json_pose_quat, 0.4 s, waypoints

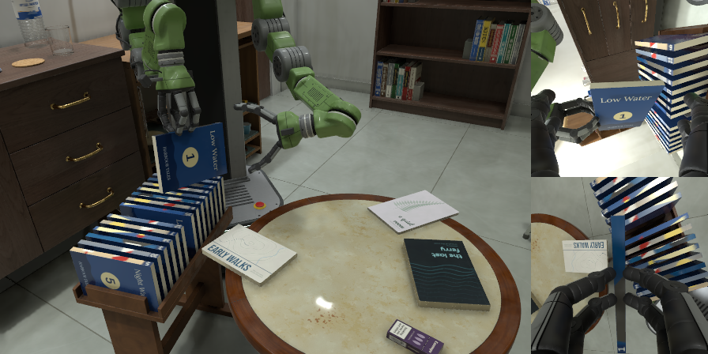R 478 -157 744, 25 -1 -97, -83 -52 -21, 7, tips 18 -11 145, 18 12 145, -18 12 145, -18 -11 145. L 468 5 688, -43 -88 -22, 33 8 -94, 126, tips 19 83 141, 18 -83 142, -18 -83 141, -18 83 141. Base. Camera 1478 -254 1150, -83 26 -49, 31 95 -4
{"right": {"position": [0.478, -0.157, 0.744], "rotation": [0.056, -0.864, 0.488, -0.114], "gripper": 0.007, "thumb": [0.018, -0.011, 0.145], "index": [0.018, 0.012, 0.145], "middle": [-0.018, 0.012, 0.145], "ring": [-0.018, -0.011, 0.145]}, "left": {"position": [0.468, 0.005, 0.688], "rotation": [0.059, -0.275, -0.732, 0.620], "gripper": 0.126, "thumb": [0.019, 0.083, 0.141], "index": [0.018, -0.083, 0.142], "middle": [-0.018, -0.083, 0.141], "ring": [-0.018, 0.083, 0.141]}, "base": [0.000, 0.000, 0.000]}

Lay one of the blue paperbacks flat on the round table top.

{"right": {"position": [0.472, -0.100, 0.755], "rotation": [0.075, -0.945, 0.284, -0.146], "gripper": 0.000, "thumb": [0.018, 0.018, 0.126], "index": [0.018, -0.029, 0.115], "middle": [-0.018, -0.031, 0.114], "ring": [-0.018, 0.030, 0.115]}, "left": {"position": [0.468, 0.006, 0.688], "thumb": [0.018, 0.083, 0.142], "middle": [-0.018, -0.082, 0.142]}}
